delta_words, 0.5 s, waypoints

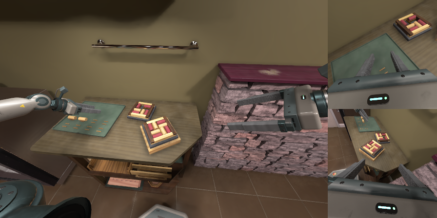R 264 269 285, -58 65 50, 60 -8 80, 128. L -450 474 539, 41 69 59, 82 -1 -57, 62. Base. Camera 1366, 0 66 75, 100 0 0

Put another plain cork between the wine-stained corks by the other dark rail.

R right 0 tipaway 0 L left 102 down 18 near 14 ccw 23 B500500500
